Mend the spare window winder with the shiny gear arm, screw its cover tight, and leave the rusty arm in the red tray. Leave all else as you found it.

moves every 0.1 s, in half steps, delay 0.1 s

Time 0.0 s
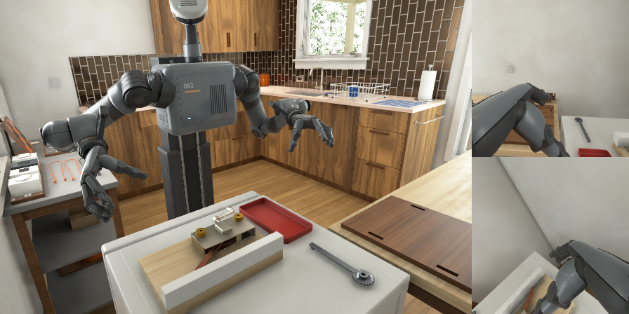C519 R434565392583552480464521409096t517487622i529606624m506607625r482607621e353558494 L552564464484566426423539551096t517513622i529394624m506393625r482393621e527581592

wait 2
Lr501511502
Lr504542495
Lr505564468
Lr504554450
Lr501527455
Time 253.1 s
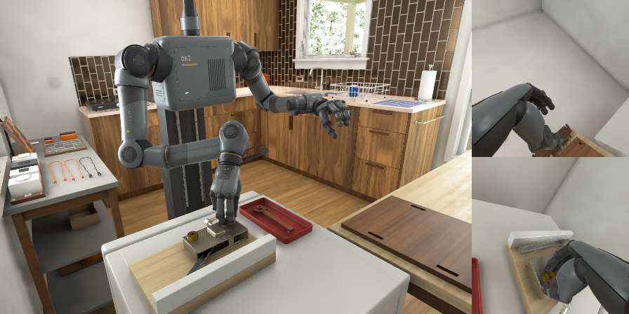C519 R490599418500600500465500406019t516529623i525564625m506566625r486542556e415569471 L576553468515565425488576563048t517485624i526421625m506421625r487460566e533549601

R501496504502482502500t500498500i500502500m500502499e482496488
R502494502500436502500t500497500i500502499m500502499
R497496504500404502500t500493500i501508499m500506499r500499504
R495498503500394502500i501507500r500498506e388460458
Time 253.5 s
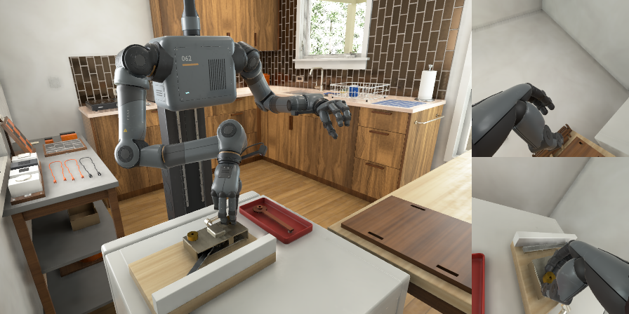C519 R490598418500600500492500400024t516527623i525567624m506569625r486542556e404566466 L576553468515565425488576563048t517485624i526421625m506421625r487460566e533549601

R495500503500390500500t501495500m500503500r500497507
R498500502500390500500r500499506
R500500500500392500500r500500504e422420433
R500498500500392500500t500499501r500501503
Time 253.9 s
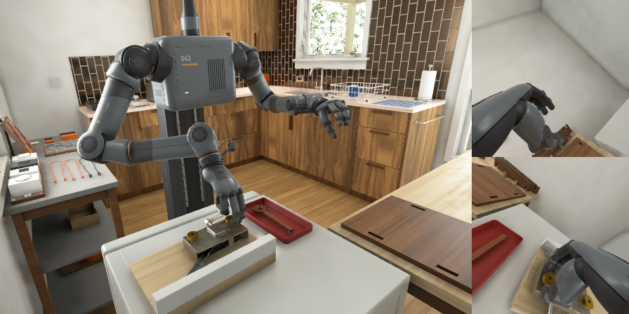C519 R489598418499600500567501425035t517522623i526573625m506574624r487540564e384552454 L575553468515565425488576563048t517485624i526421625m506421625r487460566e533549601

R498498500500394500500
R496500497500398500500r500500501
R495500493500402500500
R498500491500404500500e534434436
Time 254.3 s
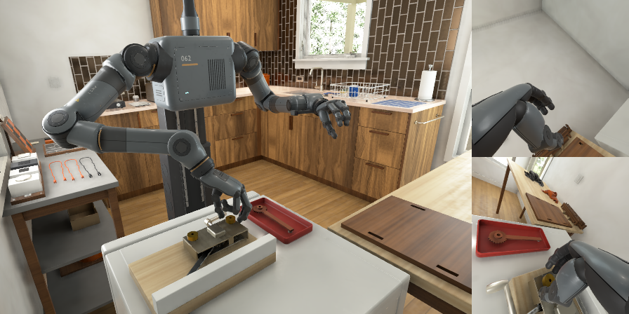C519 R489598418499600500600501493036t516521624i526573625m506573624r487540566e381531437 L575553468515565425488576563048t517485624i526421625m506421625r487460566e533549601

R499500494500404502500e551470453
R500500498500398502500
R500500500500392500500
R502502500502390500500
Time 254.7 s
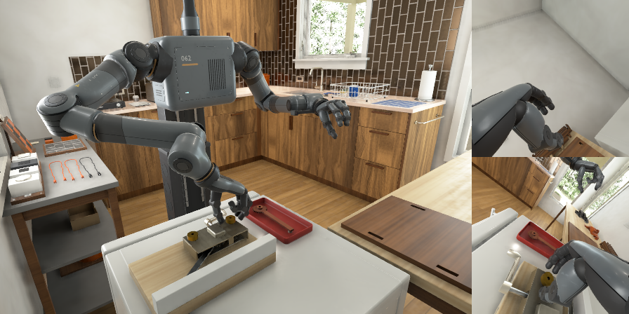C519 R488598417499600499578501563036t516521624i526573625m506573624r487540567e393528428 L576553468515565425488576563048t517485624i526421625m506421625r487460566e533549601

R502504500502392502500
R502504500500392502500
R502502500500402502500
R502500500500440502500
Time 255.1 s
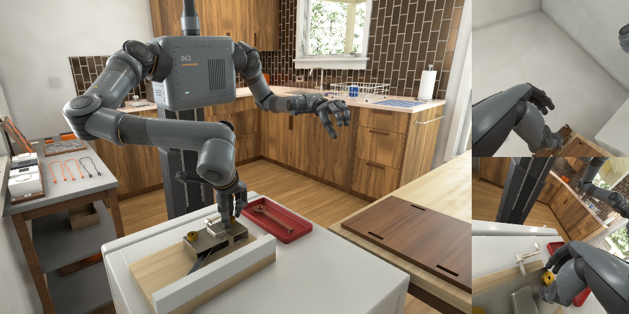C519 R489599417501600500510499599036t516521624i526573625m506573624r487540567e413529423 L576553468515565425488576564048t517485624i526421625m506421625r487460566e533549601

R500500502500478502500
hold
hold
hold
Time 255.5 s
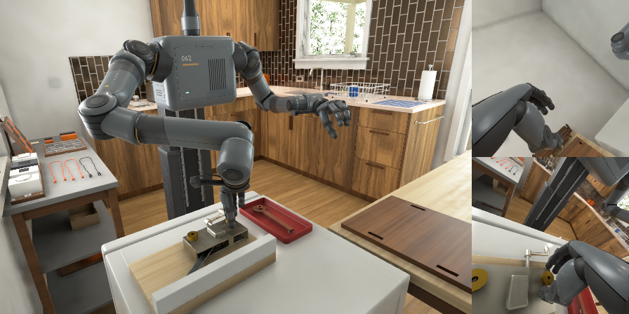C519 R489599417500600500493500600036t516521624i526573625m506573624r487540567e415529423 L576553468515565425488576563048t517485624i526421625m506421625r487460566e533549601

hold
R500500500
R498502500
hold
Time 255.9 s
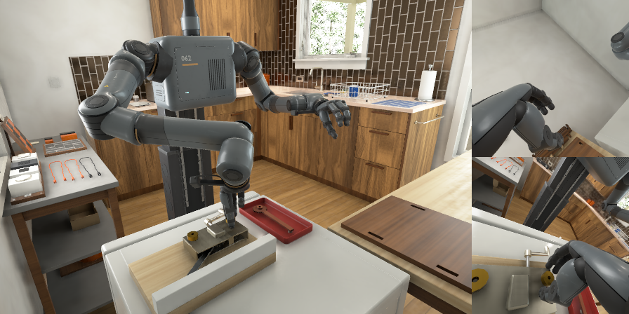C519 R489599417500600500493500600036t516521624i526573625m506573624r487540567e415529423 L576553468515565425488576563048t517485624i526421625m506421625r487460566e533549601

hold
hold
Rt500502500i500499500
R500500498500502500500t500506500i500495500m500494500
R500500498500506500500m500490500
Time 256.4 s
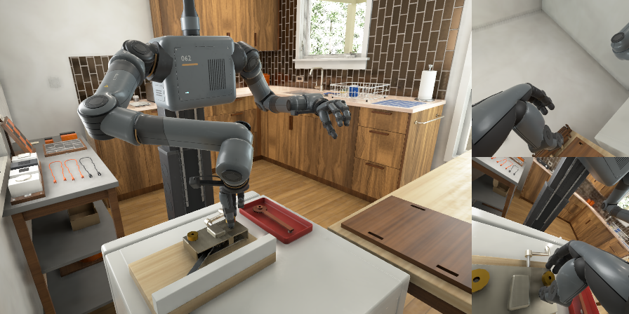C519 R489599417500600500493500600035t516521624i526573625m506573624r487540567e415529423 L576553468515565425488576563048t517485624i526421625m506421625r487460566e533549601

R498500498500508500500t500506500i499495500m500495500
R498500498500508500500t500505500i500499500m500495500
R498500498500508500500t500502500i500498500m500499500
R498500500500508500500t501507498i500496499m500496499r500500499
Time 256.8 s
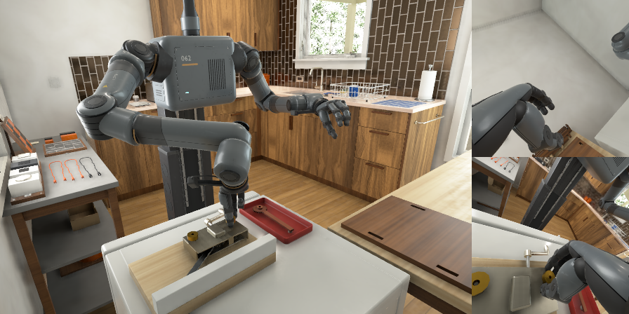C519 R488599417500600500498500600023t516528624i525568625m506566625r487540567e414529423 L576553468515565425488576563048t517485624i526421625m506421625r487460566e533549601

R500500500500508500500t502511497i499493499m500494498r500500497
R500500500500514500500t502512496i499494498m500493497
R500498500500546498500t502512497i500494499m500492498r500500497e458496504
R500498500500582498500t501508498i500496499m500494498r500500497
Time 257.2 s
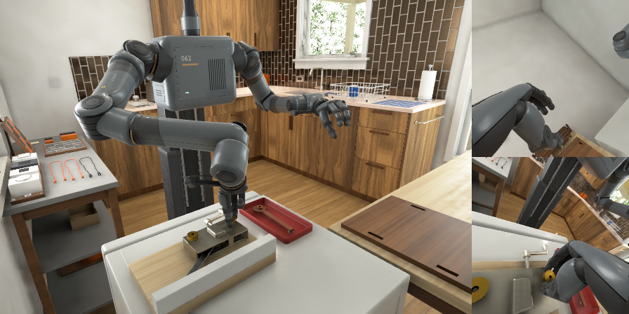C519 R488599417500600500505500600019t517530623i525566624m506565625r487540564e412529424 L576553468515565425488576563048t517485624i526421625m506421625r487460566e533549601

R500498502502598498500
R498498500502600498500t500509498r500500497
R500498500500602498500t500510497i500495499r500500497
R500498500500602498500t501512497i500494499m500493498
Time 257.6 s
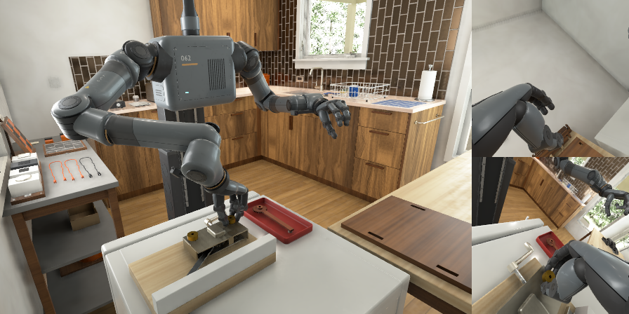C519 R488599417499600501567500575019t517529623i525566624m506564625r487540561e396529428 L575553468515565425488576563048t517485624i526421625m506421625r487460566e533549601

R502496502500600498500r500501497e433504537
R502496502503596496500m500493497e446536552
R503496505503598496500
R503496505500600498500r500501499
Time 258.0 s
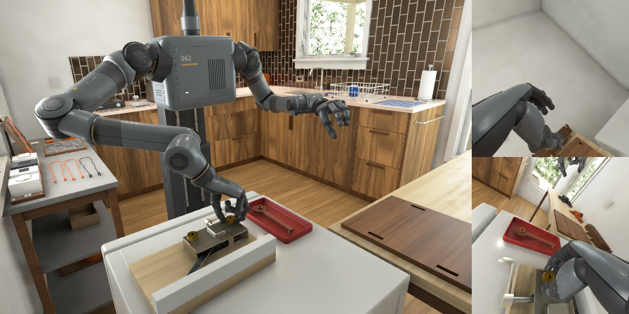C519 R488600417499600501600501501019t516529623i525565625m506564625r487541557e380535440 L576553468515565425488576564048t517485624i526421625m506421625r487460566e533549601

R504496503500602498500
R504498503500604498500
R504498501500602500500
R504498501500602502500
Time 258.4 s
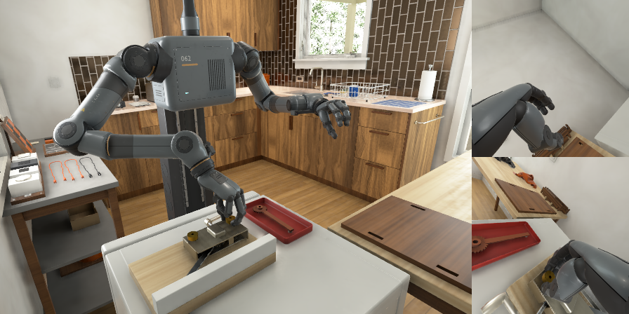C519 R489599417500600501579501439019t515529623i525565625m506565625r487542557e382550453 L575553468515565425488576564048t517485624i526421625m506421625r487460566e533549601

R502500498500604502500
R502502498500604500500e600552548
R502502500502604500500
R502502500502598502500t505512497i500497499r500501500
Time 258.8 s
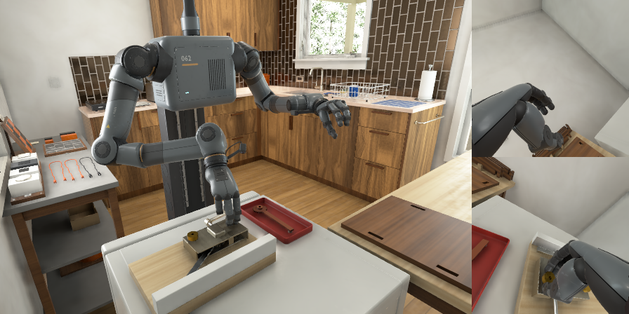C519 R489599417501600500506500400018t514530623i525563624m506564624r487542557e405567468 L576553468515565425488576563048t517485624i526421625m506421625r487460566e533549601

R502502500502566502500
R504502503502526502500
R502502502t507512497i500495498m500494498
hold
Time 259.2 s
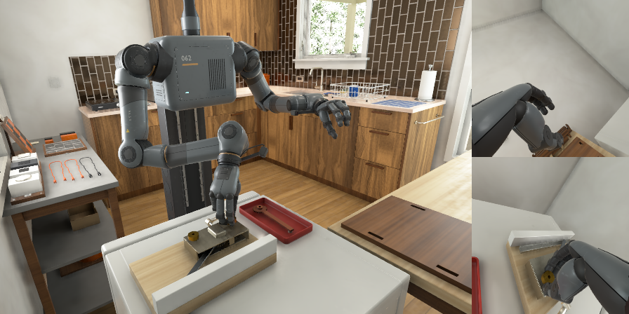C519 R489599417501600500467500405018t513530623i525565625m506563624r486543557e414569472 L576553468515565425488576563048t517485624i526421625m506421625r487460566e533549601

Rt507515496i499493498m500493498
R502502500500504500500t507526491i499487496m500489496r500499501
R502502500500508500500t509538481i498479492m500483491
R502502500500516500500
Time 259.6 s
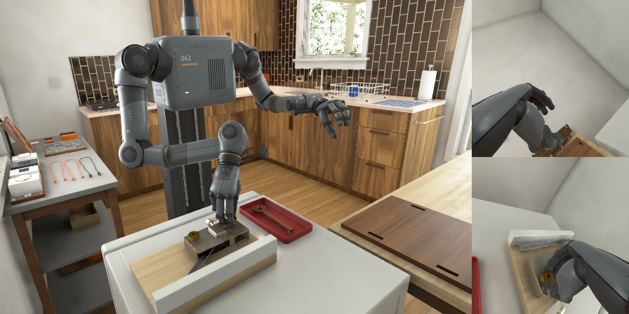C519 R489599418500600500467500406016t515531623i525565624m506562624r486543557e415569472 L575553468515565425488576563048t517485624i526421625m506421625r487460566e533549601

R500500498502524500500t509536483i498478492m500485493r500500499e525500499
R500500498502528500500t510533485m500487495
R500500498500528500500t510530487i498481494m500489496r500501499
R500502500500518500500t510526490i499484495m500492497
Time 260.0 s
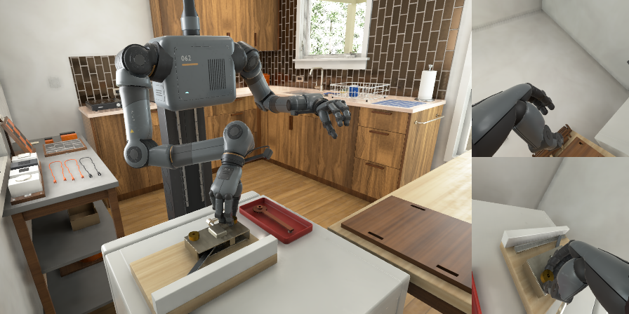C519 R490599418500600501453501412013t513532623i525566624m506559623r486542557e419569472 L576553468515565425488576563048t517485624i526421625m506421625r487460566e533549601

Rt510520493i499487496m500495498
Rt509514496i499490497m500497499
Rt508510498i499492498m500499500
Rt506507498i499494498m499500500
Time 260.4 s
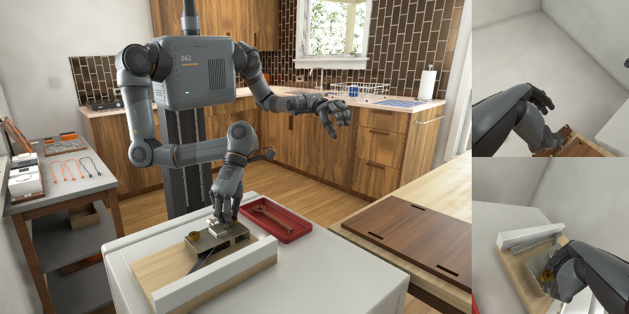C519 R490599418500600500447500415016t516531623i525567625m506559624r486543556e422569473 L576553468515565425488576563048t517485624i526421625m506421625r487460566e533549601

Rt502503500i500497500
R500502500500500500500t499501500i500501500
R500500500500498500500t499500500m500501500
R500498500500496500500t500499500i500501500m500502500
R500492500t500498500i500502500m500503500
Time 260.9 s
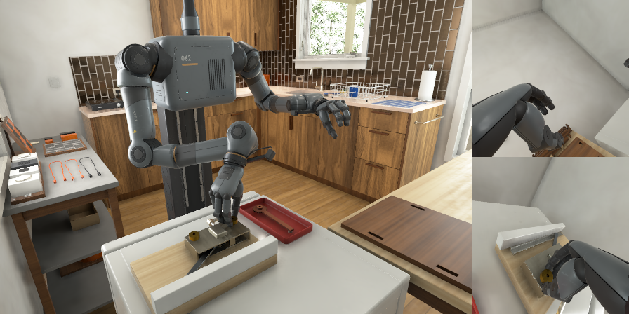C519 R490599418500600500447500415018t515530624i525568625m506560624r486543556e421569473 L576553468515565425488576563048t517485624i526421625m506421625r487460566e533549601

R500484500t500494499i500504499m500507500r500499501
R498470500498498500500t501489499i501510499m500512500r500499505
R496458499496494501500t502490500i501508500m500511501r500497506
R490452498490486500500i500504500m500508501r500498507
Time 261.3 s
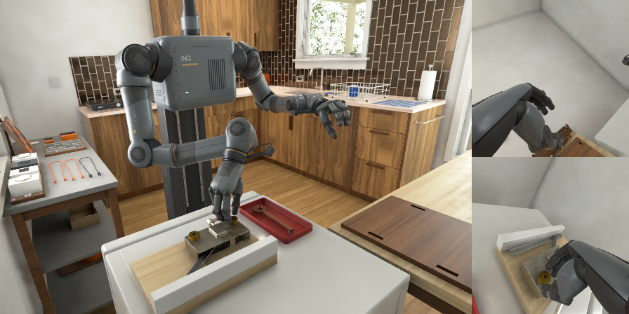C519 R490595418500600500449500414028t515525623i526573624m506567624r487542558e421569472 L576553468515565425488576563048t517485624i526421625m506421625r487460566e533549601

R484450497484476499500t501498501i500498501r500499505
R477452495476466499500i500497500r500500504e441502506
R471456494470460498500
R468460495466456497500
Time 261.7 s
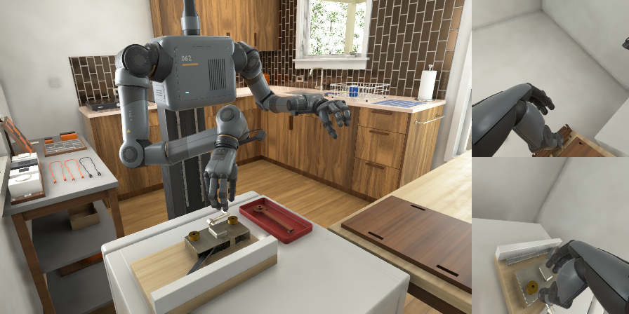C519 R487585416502599488464490407040t516518624i526576625m506575625r487540565e413569471 L576553468515565425488576563048t517485624i526421625m506421625r487460566e533549601

R466462495464454497500
R467464493466454497500
R467464493466454497500
R467462493464454497500e376424488
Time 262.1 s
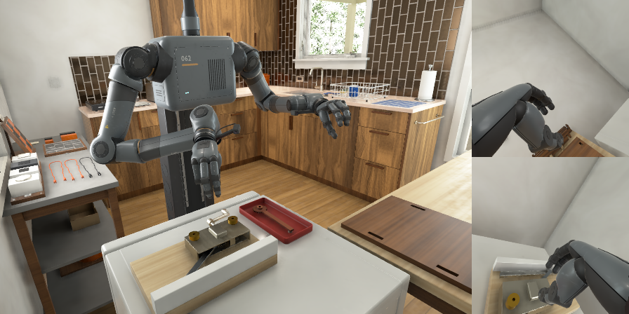C519 R480576414512593466495466406040t516518624i526575625m506575625r487540566e390563471 L576553468515565425488576563048t517485624i526421625m506421625r487460566e533549601

R467462493466454497500e380406487
R467464493466452497500e389394493
R469466493466452497500e404388500
R473470494470458498500e427400505
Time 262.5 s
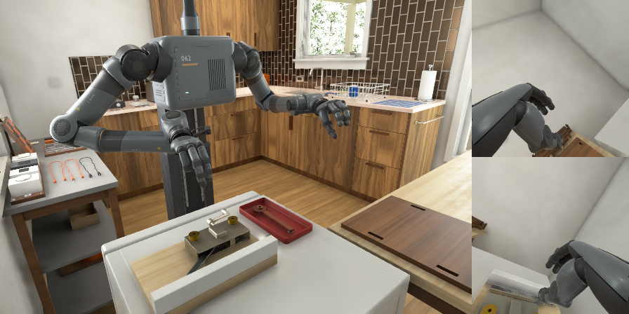C519 R473568411529581449525443422040t516518624i526575625m506575625r487540566e364544469 L576553468515565425488576563048t517485624i526421625m506421625r487460566e533549601

R475476495474464497500e449416510
R481484494482472498500e467442510
R489490496488482499500e482468508
R495496497494492499500
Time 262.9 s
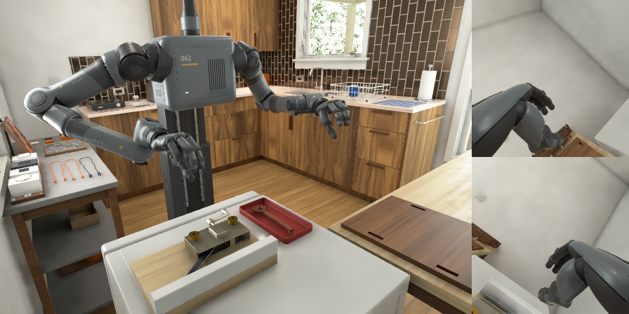C519 R468561409545570445543428445040t516518624i526575625m506575625r487540566e351524471 L576553468515565425488576563048t517485624i526421625m506421625r487460566e533549601

R498498500498498500500
R500500500
hold
hold
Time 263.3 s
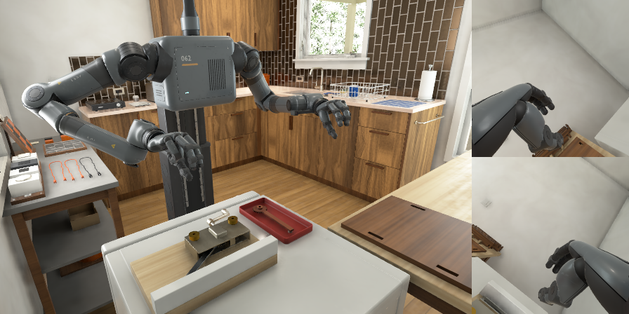C519 R467561409547569444544427448040t516518624i526575625m506575625r487540566e351524471 L576553468515565425488576563048t517485624i526421625m506421625r487460566e533549601

hold
hold
hold
hold
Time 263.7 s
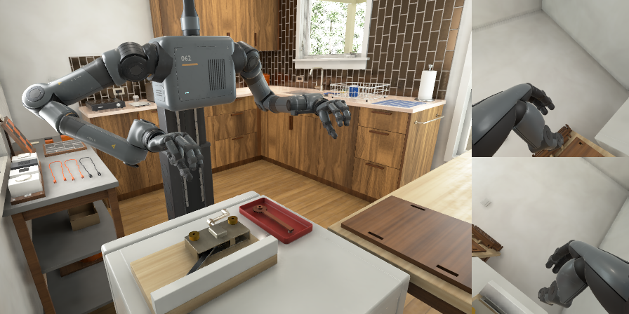C519 R467561409547569444544427447040t516518624i526575625m506575625r487540566e351524471 L576553468515565425488576563048t517485624i526421625m506421625r487460566e533549601

hold
hold
hold
hold
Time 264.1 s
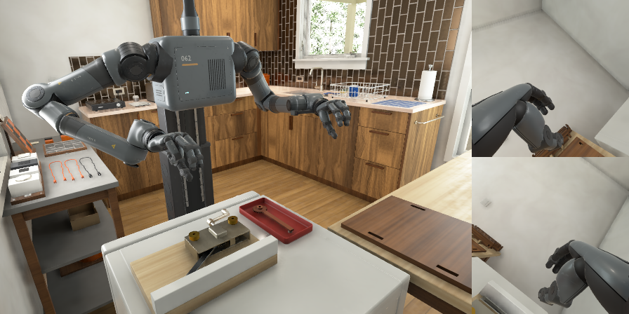C519 R467561409547569444544427447040t516518624i526575625m506575625r487540566e351524471 L576553468515565425488576563048t517485624i526421625m506421625r487460566e533549601

done
